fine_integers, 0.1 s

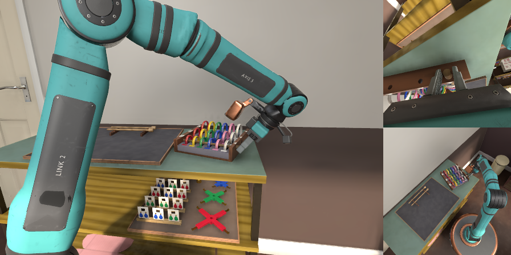R 334 -563 39, 36 50 -79, -81 58 0, 26. Camera -341 -292 314, 95 -13 -27, -14 -99 -3
33377,-56313,3914,-11525,22501,3978,2589

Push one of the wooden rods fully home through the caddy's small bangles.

33160,-56695,4760,-11527,22503,3969,2938
